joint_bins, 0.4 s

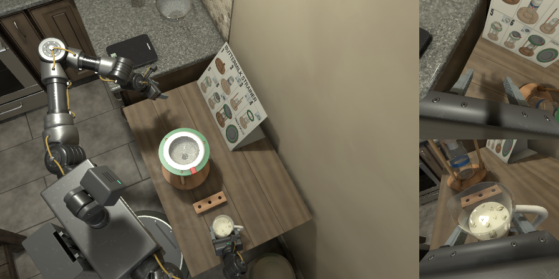R joints 55 71 -112 126 8 -5 -133, 373 -225 74, 41 74 -53, 88 -48 0, 84. L joints 116 62 -123 122 -55 -20 -40, 542 383 237, 53 -5 -84, -9 -100 0, 68. Torso joints 759. Base. Camera 147 -336 1592, 27 27 -92, 75 -66 3

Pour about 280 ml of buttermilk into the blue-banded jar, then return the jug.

134 134 131 138 120 123 132 171 128 129 128 129 128 128 128 158 128 128 128 128
